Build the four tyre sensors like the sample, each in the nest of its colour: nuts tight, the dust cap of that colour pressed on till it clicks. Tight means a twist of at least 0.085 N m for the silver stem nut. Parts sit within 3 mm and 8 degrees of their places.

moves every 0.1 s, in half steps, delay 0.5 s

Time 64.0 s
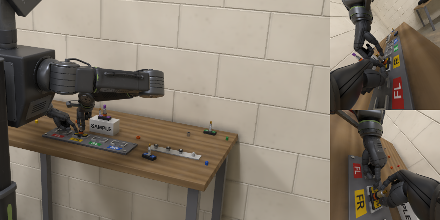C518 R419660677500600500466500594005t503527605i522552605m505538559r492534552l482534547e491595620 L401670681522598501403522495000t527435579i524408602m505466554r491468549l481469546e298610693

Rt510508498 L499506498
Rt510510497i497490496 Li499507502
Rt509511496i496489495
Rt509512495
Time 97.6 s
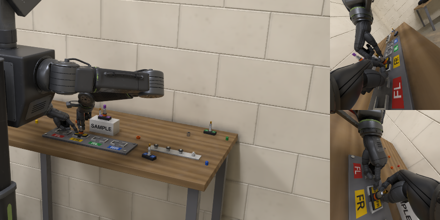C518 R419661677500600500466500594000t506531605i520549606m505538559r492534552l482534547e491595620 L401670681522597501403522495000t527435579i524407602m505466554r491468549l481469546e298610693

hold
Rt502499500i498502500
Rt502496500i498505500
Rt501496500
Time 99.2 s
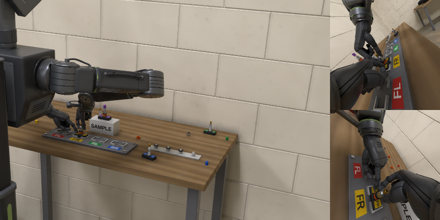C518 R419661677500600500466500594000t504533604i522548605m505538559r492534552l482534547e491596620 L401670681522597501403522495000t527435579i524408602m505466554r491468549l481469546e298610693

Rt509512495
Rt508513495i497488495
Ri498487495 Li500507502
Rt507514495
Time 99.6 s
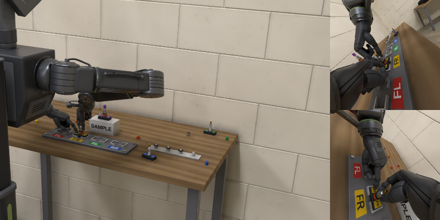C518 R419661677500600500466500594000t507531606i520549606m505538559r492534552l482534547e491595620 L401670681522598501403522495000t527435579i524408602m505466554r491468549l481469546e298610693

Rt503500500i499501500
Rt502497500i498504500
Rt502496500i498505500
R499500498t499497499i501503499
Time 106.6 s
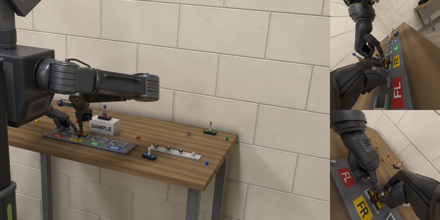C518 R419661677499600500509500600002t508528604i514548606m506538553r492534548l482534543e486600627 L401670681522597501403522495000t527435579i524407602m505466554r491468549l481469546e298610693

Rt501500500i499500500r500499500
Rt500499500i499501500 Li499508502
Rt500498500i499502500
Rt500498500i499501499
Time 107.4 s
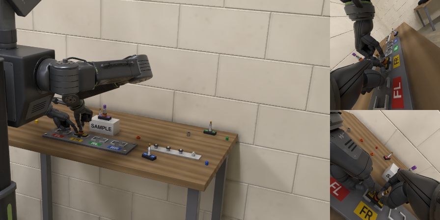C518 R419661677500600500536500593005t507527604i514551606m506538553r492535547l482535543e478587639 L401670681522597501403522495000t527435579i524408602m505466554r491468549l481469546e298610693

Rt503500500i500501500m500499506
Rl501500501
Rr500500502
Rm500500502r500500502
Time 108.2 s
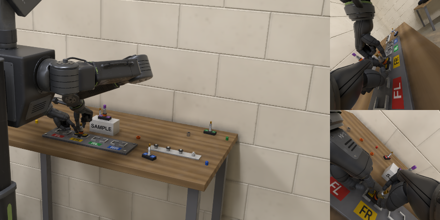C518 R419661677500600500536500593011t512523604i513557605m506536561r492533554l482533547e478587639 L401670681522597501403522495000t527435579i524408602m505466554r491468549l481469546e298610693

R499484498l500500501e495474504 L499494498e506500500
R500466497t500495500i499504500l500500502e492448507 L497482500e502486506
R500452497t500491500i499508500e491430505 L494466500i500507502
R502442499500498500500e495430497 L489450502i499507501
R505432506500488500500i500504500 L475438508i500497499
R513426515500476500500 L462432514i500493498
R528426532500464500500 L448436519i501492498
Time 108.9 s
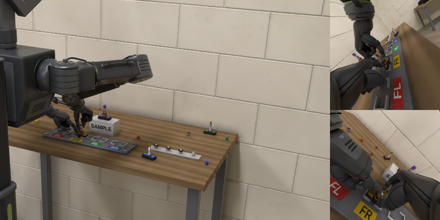C518 R419660677500600500536500593011t512523604i513557605m506536562r492533555l482533549e478586639 L401670681522598501403522495000t527435579i524408602m505466554r491468549l481469546e298610693

R542430548500458500500 L440442523
R554438565500454500500e536456434 L446454520i500498499
R559448574500452500500e527462445 L456464517
R564460580501452502500e517470459 L472464511498494501500
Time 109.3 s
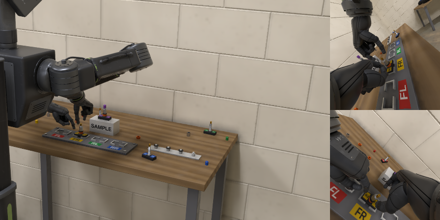C518 R419650678500600500533500594024t512514604i512564605m506536562r492533555l482533550e479572637 L398662682521598501402521495000t527435579i524414604m505466554r491468549l481469546e294602694

R568468581501452502500 L482456510498486504500
R571474584503452500500 L479440521497476508500
R571478584503452500500e506516500 L468428539495466512500
R570484587504452499500e503534513 L449434560495460515500
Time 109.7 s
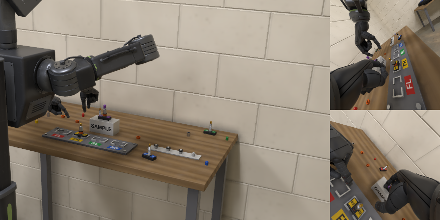C518 R426639686500600499510501600024t512514604i513564605m506536562r492533555l482533550e485564627 L389653686521598501402521495000t527435579i524408602m505466554r491468549l481469546e285593691

R570488587504452499500 L435448578495456515500
R570494587503452500500 L426466588495454515500
R568500584503452500500 L421480595495454515500
R564508580503452500500 L423490594495456515500
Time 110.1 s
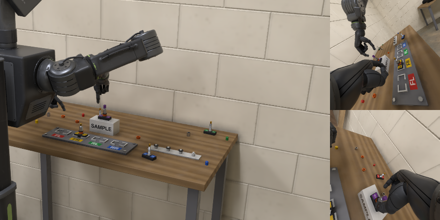C518 R437634700500600498482502598024t512514604i513564605m506536562r492533555l482533550e486562624 L385645689518598502403518486000t527435579i524408602m505466554r491468549l481469546e281589688

R557516572503456500500 L427496587496458514500e483486480
R543520553501464502500 L441498570498466513500e489492491
R528522532501474502500 L457500551498476510500e496494495
R513516515 L474500528500486506500
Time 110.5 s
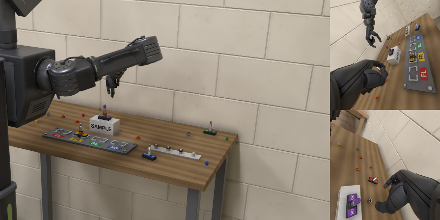C518 R447632713501600499459501591024t512514604i513564605m506536562r492533555l482533550e486568627 L376637700511599502407510465000t527435579i524408602m505466554r491468549l481469546e276585684

hold
hold
hold
R499500496
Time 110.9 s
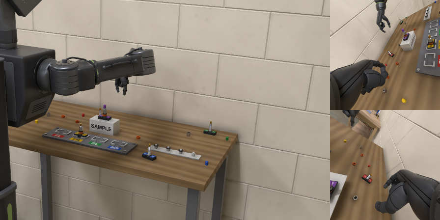C518 R458635727500600499436500577024t512514604i513564605m506536562r492533555l482533550e479582638 L363636716502600500418502442000t527435579i524408602m505466554r491468549l481469546e271583680

hold
hold
hold
hold
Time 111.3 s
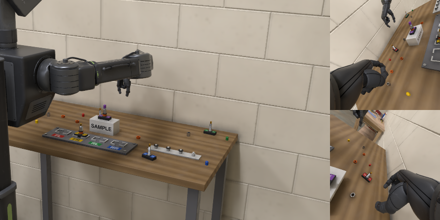C518 R459636728500600500433500574024t512514604i513564605m506536562r492533555l482533550e478583639 L360636718500600500421500439000t527435579i524408602m505466554r491468549l481469546e271583680

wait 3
Lt500501502
Lt499513513i499501501m500501510
Lt495537525i497502502m500492534r500500501l501500501
Lt490560524i496503502m500466548r500499503
Lt488561512m501446539r500498505l501499503
Lt489543500m501452518
Lt494523496m500472503r500499503
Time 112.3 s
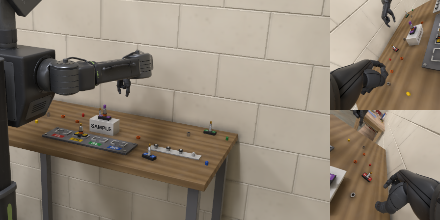C518 R459636728500600500433500574024t512514604i513564605m506536562r492533555l482533550e478583639 L360636718500600500421500439000t527435581i524408602m505466554r491468549l481469546e271583680

Ll500500501
Lr500500501l500500501
Ri500501500
Rt500497501i501505501m499501505
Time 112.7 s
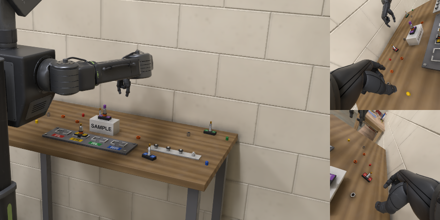C518 R459636728500600500433500574024t512514604i513564605m506536562r492533555l482533550e478583639 L360636718500600500421500439064t517496607i520411604m505428605r492467553l482468548e271583680

Rt500489502i503512502m499505521 Ll500499501
Rt500481500i504519500m499525537
Rt501480498i505517498m498544535
Ri505512498m499544522
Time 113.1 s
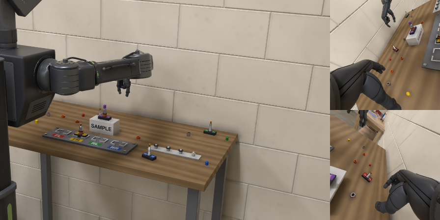C518 R459636728500600500433500574024t512514604i513564605m506536562r492533555l482533550e478583639 L360636718500600500421500439081t513511603i520411604m505411606r492467555l482468549e271583680

Rm502529506 Ll501500500
Ri502503499m502515500
hold
Rt500499500
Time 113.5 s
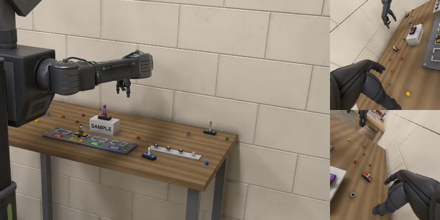C518 R459636728500600500433500574051t512500605i516580606m503548593r492533555l482533550e478583639 L360636718500600500421500439081t513511603i520411604m505411606r492467555l482467550e271583680

L500502497t500492501i500507501m500503499
L500516497t500486501i500513501m500508499
L502534499t499484501i500515501m500512500
L502560499t499487500i500513500m500513500
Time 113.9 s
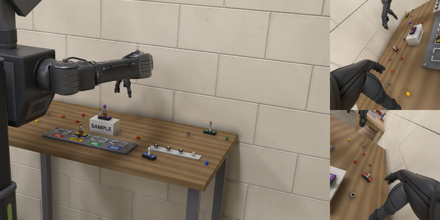C518 R459636728500600500433500574081t513490603i520589604m505588605r492533555l482533550e478583639 L360636718500600500421500439081t513511603i520411604m505411606r492467555l482467550e271583680

L502582499t500487500i500512500m500513500
L500594497t500486500i500512500m500512500
L499594496t500493500i500511500m500512500
L499576496t500496500i500505500m500511500
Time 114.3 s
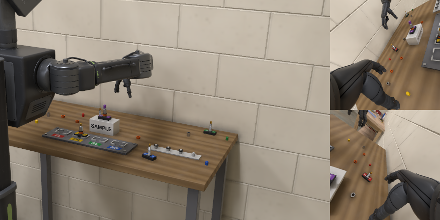C518 R459636728500600500433500574081t513489603i520589604m505589605r492533555l482533550e478583639 L360638718500600500421500439070t513501604i520421605m505416605r492467555l482467550e271583680

L500554494t500497500i500504500m500505500
L500530497m500504500
Lt500501500i500501500m500501500
Lt500496499i500503499m500504499l500500499
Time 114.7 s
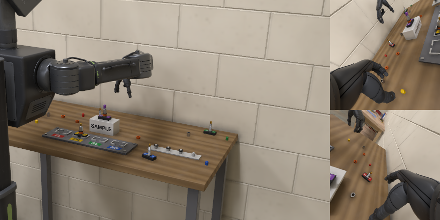C518 R459636728500600500433500574081t513489603i520589604m505589605r492533555l482533550e478583639 L360653718500600500421500439035t513484604i520438605m505434605r492467555l482467550e273588682

Lt500498500i500500499m500501500l500500499
L500498497t500496500i500502500m500501500
Lt501493499i500503500m500502500r500499498l500500499
Lt501489498i499505500m500505499r500500497l501500498
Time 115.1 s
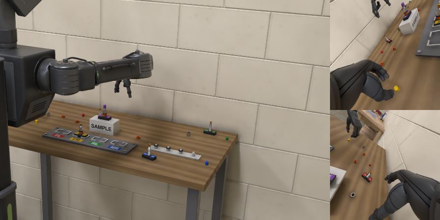C518 R459636728500600500433500574081t513489603i520589604m505589605r492533555l482533550e478583639 L360660718500600500421500439028t513482604i520441605m505440605r492467555l482467550e274591682

Lt500502500i500498500m500499500r500500501l500500501
L500500497r500500502
L500512497m500496501r500500502e509498508
L500528497
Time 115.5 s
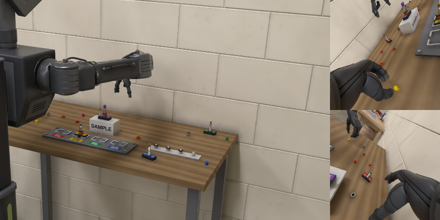C518 R459636728500600500433500574081t513489603i520589604m505589605r492533555l482533550e478583639 L360660718500600500421500439024t513479604i520443605m505442605r492467555l482467549e274591683

L500538497
L500542497
L500540497
L499534496
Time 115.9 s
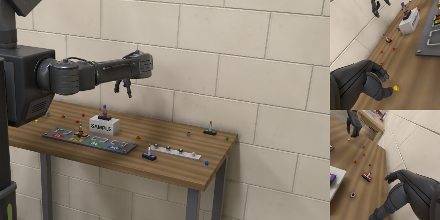C518 R459636728500600500433500574081t513489603i520589604m505589605r492533555l482533550e478583639 L360661718500600500421500439023t513478604i520442605m505442605r492466555l482467550e274591683

L500524497
L500512497
hold
Lt500499500m500502500
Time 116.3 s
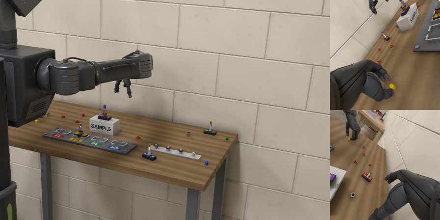C518 R459636728500600500433500574081t513489603i520589604m505589605r492533555l482533550e478583639 L361668718500600500421500439025t513480604i520442605m505441605r492466555l482467550e276593684

Lt500496500i500504500m500505500
Lm500505500
Lt500496500m500505500
Lt500497500i500504500m500505500
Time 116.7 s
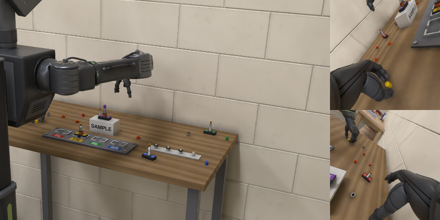C518 R459636728500600500433500574081t513489603i520589604m505589605r492533555l482533550e478583639 L360671718500600500421500439025t513480604i520442605m505441605r492466555l482467550e276594684

Lt500497500i500504500m500505500
Lt500497500i500504500m500505500
Lt500497500i500504500m500505500
Lt500497500i500504500m500505500
Lt500501500i500504500m500501499
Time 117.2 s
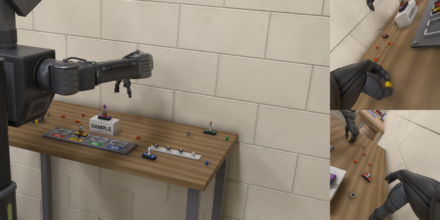C518 R459636728500600500433500574081t513489603i520589604m505589605r492533555l482533550e478583639 L360671718500600500421500439017t513476604i520445605m505446605r492466555l482467550e277595684

Li500504500m500500499
Li500505500
hold
Lt500494499i499501499m500502499l500500499
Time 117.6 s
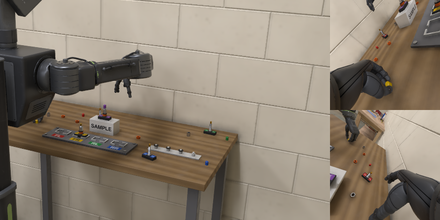C518 R459636728500600500433500574081t513489603i520589604m505589605r492533555l482533550e478583639 L360671718500600500421500439009t513473604i520450605m505452606r492466555l482467550e276595684

Lr500500498l501500498
L500488497t501493498m500503499
L500476497t501495499i500502499r500500497l501500498
L500456497l500500498
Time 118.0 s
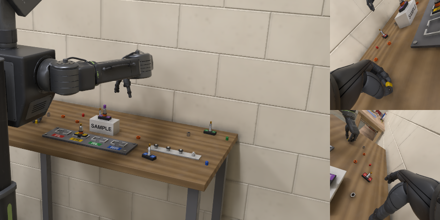C518 R459636728500600500433500574081t513489603i520589604m505589605r492533555l482533550e478583639 L360671718500600500421500439008t513474604i520454606m505453605r492466555l482467550e276595684

L503440495i499503499
L514416488t500495499r500499498l500499499
L525394481l500499499
L543382468t500494498l500499499
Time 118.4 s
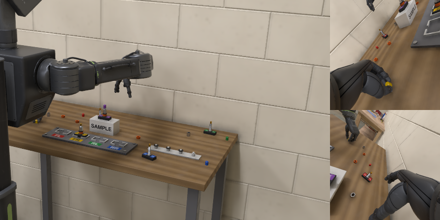C518 R459636728500600500433500574081t513489603i520589604m505589605r492533555l482533550e478583639 L360670718500600500421500439007t513472604i520453605m506453605r492466554l482467548e276594684

L561384455t500493498i500503499m499503499r500499499l500500499e529458528
L579396442i500504499m499504499r500499498l500500499
L590410433l500500498
L602430425m500504498
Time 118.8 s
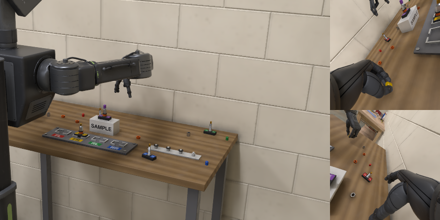C518 R459636728500600500433500574081t513489603i520589604m505589605r492533555l482533550e478583639 L362659717500600500421500439007t513473605i520454605m506454605r492466551l482467547e274590683

L608446420t500493498
L612464416e628478559
L617478415500500500500
L618494413
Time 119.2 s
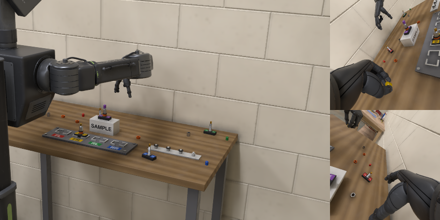C518 R459636728500600500433500574081t513489603i520589604m505589605r492533555l482533550e478583639 L372641710500600500421500439006t513472604i520454605m505454605r492465550l482466545e281584688

L618510413e659486531
L612532416e662482516
R499498496 L603554421e656486502
L581572438e624514496
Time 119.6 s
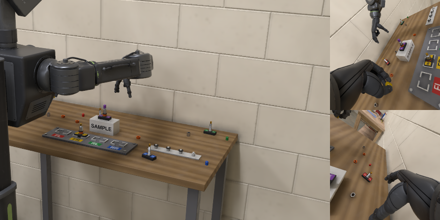C518 R459636728500600500433500574081t513489603i520589604m505589605r492533555l482533550e478583639 L387633699500600500421500439005t513472604i520454605m505454605r492465549l482466544e294581696

L554582456e591534492
L529576475e551544495
L511560488e526540499
L502540496
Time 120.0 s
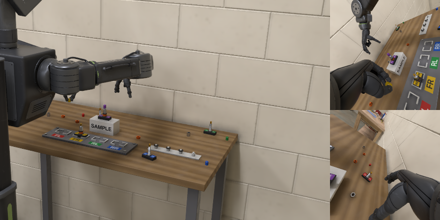C518 R459637728500600500433500574081t513489603i520589604m505589605r492533555l482533550e478583639 L409635684499600500421500438005t513472604i520454605m505454605r492465549l482466544e327578702

Lt499496499i499502499m500503499
Ll500500501
Lr500500501
hold
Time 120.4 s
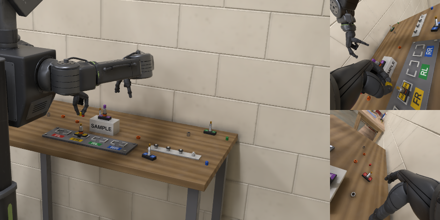C518 R459636728500600500433500574081t513489603i520589604m505589605r492533555l482533550e479583639 L419648677499600500421500438005t513472604i520454605m505454605r492465549l482466544e339583701

hold
hold
hold
L496498498
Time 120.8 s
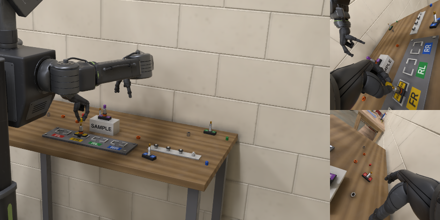C518 R459636728500600500433500574081t513489603i520589604m505589605r492533555l482533550e479583639 L419651677500600500421500439006t513472604i520454605m505454605r492465549l482466544e339585701

L494498500
hold
hold
hold
hold
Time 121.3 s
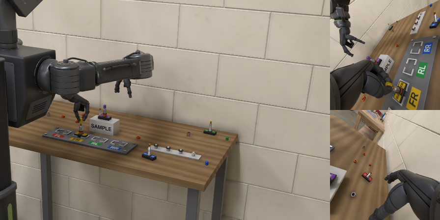C518 R459636728500600500433500574081t513489603i520589604m505589605r492533555l482533550e479583639 L419651677500600500421500439006t513473604i520454605m505454605r492465550l482466545e339585701

hold
hold
L500506497
L500514497
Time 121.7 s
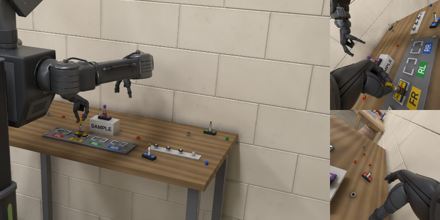C518 R459636728500600500433500574081t513489603i520589604m505589605r492533555l482533550e479583639 L419651677500600500421500439006t513473604i520454605m505454605r492465550l482466545e338585701

L500518497
L499518498t500496499i500501500
L497514497t500499500m500501500
Lt500501500i500499500m500499500
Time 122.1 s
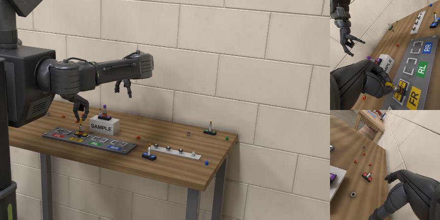C518 R459636728500600500433500574081t513489603i520589604m505589605r492533555l482533550e479583639 L419651677500600500421500439006t513473604i520454605m505454605r492465550l482466545e338585701

Lt500501500i500499500m500499500
L497500500t500502500i500498500m500498500
Lt500502500i500497500m500497500
Lt500505500i500492500m500492500r500500501l500500501
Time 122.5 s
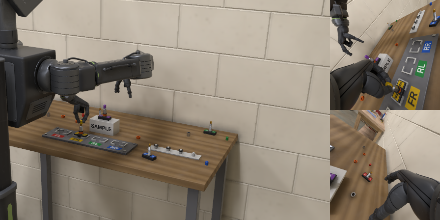C518 R459636728500600500433500574081t513489603i520589604m505589605r492533555l482533550e479583639 L419654677500600500421500439006t513473604i520454605m505454605r492465550l482466545e339587701

Li500492500m500492500r500500502
L499498498t500502500r500500503l500500501
Li500497500r500500502l500500501
Lr500500502l500500501
